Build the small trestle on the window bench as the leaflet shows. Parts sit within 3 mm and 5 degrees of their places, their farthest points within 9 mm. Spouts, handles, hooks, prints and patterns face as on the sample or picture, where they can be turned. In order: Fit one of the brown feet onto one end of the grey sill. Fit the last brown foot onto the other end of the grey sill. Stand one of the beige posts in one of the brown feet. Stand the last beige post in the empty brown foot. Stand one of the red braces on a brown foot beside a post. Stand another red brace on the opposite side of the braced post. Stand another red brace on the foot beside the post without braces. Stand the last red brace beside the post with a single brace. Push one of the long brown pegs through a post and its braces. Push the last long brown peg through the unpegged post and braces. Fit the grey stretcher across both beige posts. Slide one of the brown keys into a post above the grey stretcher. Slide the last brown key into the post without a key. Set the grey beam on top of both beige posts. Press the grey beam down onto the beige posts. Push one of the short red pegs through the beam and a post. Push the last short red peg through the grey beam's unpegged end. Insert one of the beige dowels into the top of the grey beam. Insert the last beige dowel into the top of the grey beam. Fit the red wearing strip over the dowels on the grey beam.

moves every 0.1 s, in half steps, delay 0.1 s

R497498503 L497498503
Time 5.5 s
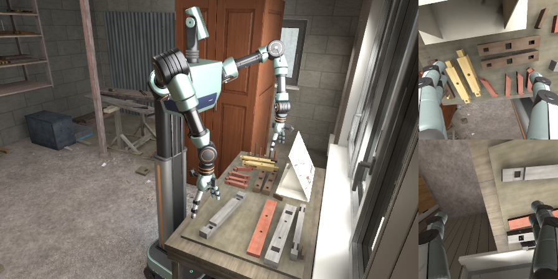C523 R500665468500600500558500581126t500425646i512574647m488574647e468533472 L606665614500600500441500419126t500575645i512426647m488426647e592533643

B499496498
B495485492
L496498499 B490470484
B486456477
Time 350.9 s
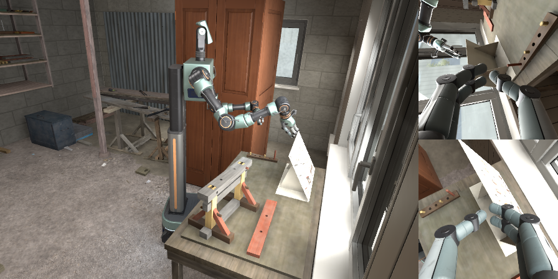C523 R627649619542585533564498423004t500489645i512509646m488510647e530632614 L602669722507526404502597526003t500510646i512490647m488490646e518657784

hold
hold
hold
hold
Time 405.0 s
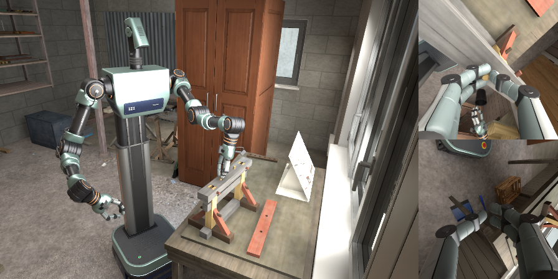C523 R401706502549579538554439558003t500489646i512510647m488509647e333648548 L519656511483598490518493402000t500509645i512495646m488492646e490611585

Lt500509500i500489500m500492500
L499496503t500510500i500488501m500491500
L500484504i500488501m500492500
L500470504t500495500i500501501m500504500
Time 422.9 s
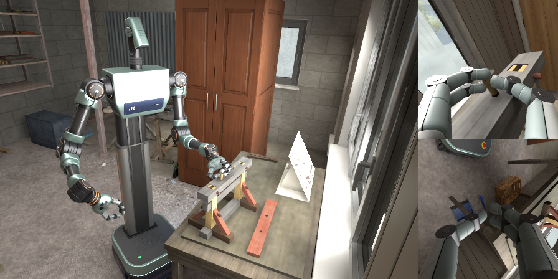C523 R401706502549579538554439558003t500489646i512510647m488509647e333649548 L518657510517499402413547484002t500512629i512495629m488491630e461658632

L498506504
L497506502
hold
hold
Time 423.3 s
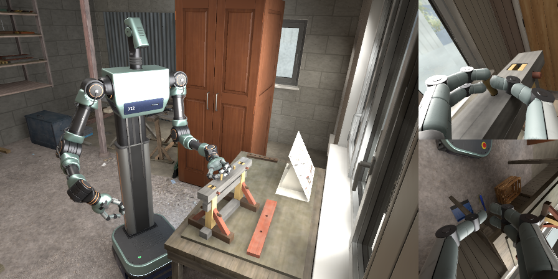C523 R401706503549579538554439558003t500489646i512510647m488509647e333648548 L518657510518499402413547484001t500511629i512495629m488490630e461658632

L503506501
L506506501t500499500i500501500m500505497
hold
L503506505
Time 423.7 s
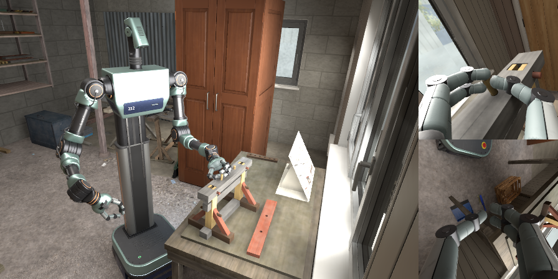C523 R401706503549579538554439558003t500489646i512510647m488509647e333649548 L518657510517499402413546484002t500511629i512495629m488491630e462658632

L501506506
L500506507
L497506507
L496506505
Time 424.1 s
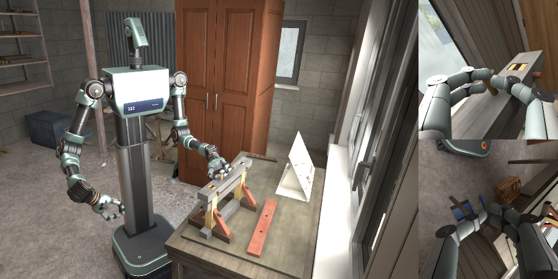C523 R401706502549579538554439558003t500489646i512510647m488509647e333649548 L518657510518499402413546484002t500512630i512495629m488491630e461658632

L497508502
L497508499
L499508498
L502508499
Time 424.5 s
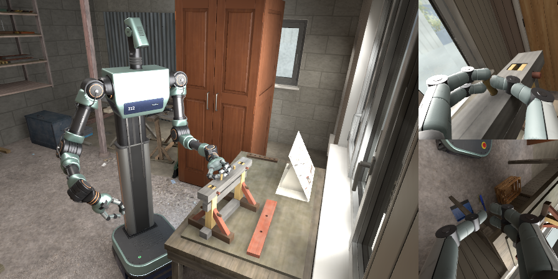C523 R401706503549579538554439558003t500489646i512510647m488509647e333649548 L518657510518499402413546484001t500511629i512495629m488491630e461658632

L503508501
L504508502
hold
L503508505
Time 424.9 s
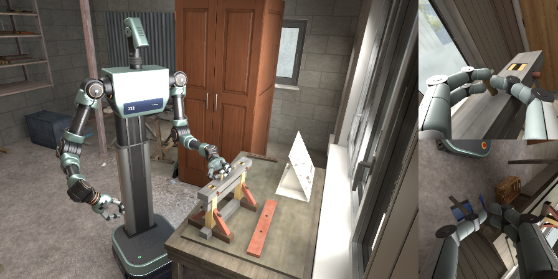C523 R401706503549579538554439558003t500489646i512510647m488509647e333649548 L518657510517499402413546484001t500511630i512495629m488491630e462658632

L500508504
L499510503
hold
hold
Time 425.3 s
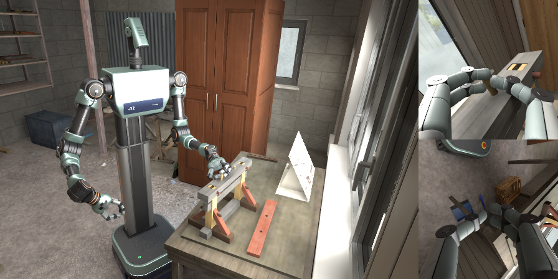C523 R401706503549579538554439558003t500489646i512510647m488509647e333649548 L518657510517499402413546484001t500511630i512495629m488491630e461658632

hold
L499504503t500499500m500502499
L499498503500500500500t500501500m500501500
Lt500502500i500498500m500499500
L499498503499500498500t500503500i500497500m500497500
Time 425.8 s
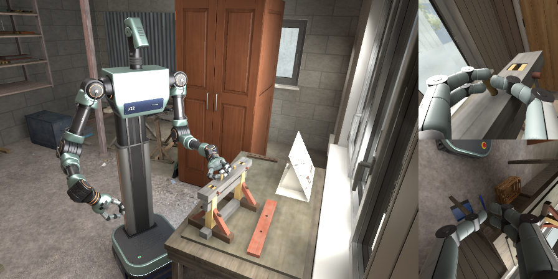C523 R401706502549579538554439558003t500489646i512510647m488509647e333649548 L518657510518499402412545484003t500512630i512495629m488490630e461658632

Lt500504500i500495500m500496500
L499500506t500508500i500489501m500492500
L496500519t500509500i500490501m500494500
L493502538t500508500
